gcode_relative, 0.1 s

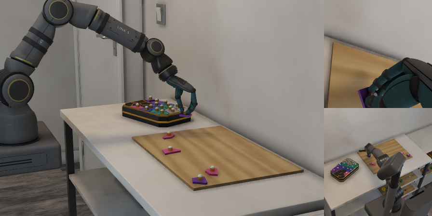R 578 -94 87, 0 1 -100, 74 -67 0, 6, tips 13 30 104, 18 48 105, 3 50 105. Base. Camera -118 -1612 513, 36 90 -24, 93 -38 -1

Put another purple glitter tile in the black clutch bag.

G91 G1 X-2.8 Y25.4 Z-0.3 A0.1 B-0.1 C-3.2 S0.0
